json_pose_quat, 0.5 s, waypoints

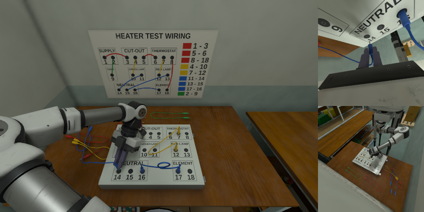R 517 162 107, -59 32 -74, -49 -87 1, 12. Base. Head 0 39. Camera 256 0 613, 78 0 -63, 0 -100 0
{"arm": {"position": [0.517, 0.162, 0.107], "rotation": [0.086, -0.901, 0.240, 0.352], "gripper": 0.012}, "base": [0.000, 0.000, 0.000], "head": [0.001, 0.684]}

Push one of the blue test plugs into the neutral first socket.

{"arm": {"position": [0.517, 0.162, 0.100], "rotation": [0.086, -0.902, 0.240, 0.349], "gripper": 0.000}}
